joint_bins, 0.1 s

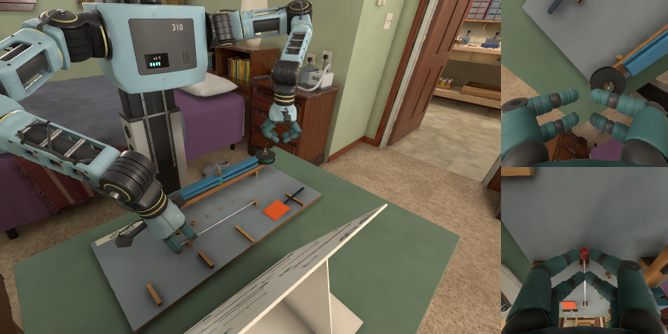R joints 68 52 -90 86 95 -62 -151, 500 -218 820, 0 32 -95, -100 0 0, 9, tips 19 -12 130, 19 13 130, -19 6 128, -19 -6 128. L joints 109 51 -126 117 -89 66 -70, 415 206 897, 0 1 -100, -66 -75 0, 13, tips 19 14 109, 19 -14 109, -19 -15 109, -19 15 109. Torso joints 709. Base. Camera 883 -379 1274, -60 58 -54, 68 73 3

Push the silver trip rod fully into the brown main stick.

130 135 125 144 114 136 139 0 128 128 128 128 128 128 128 128 128 128 128 128 128 128 128 128 128 128 128 29 128 128 128 128 128 128 128 128 128 128 128 128 128 128 128 128
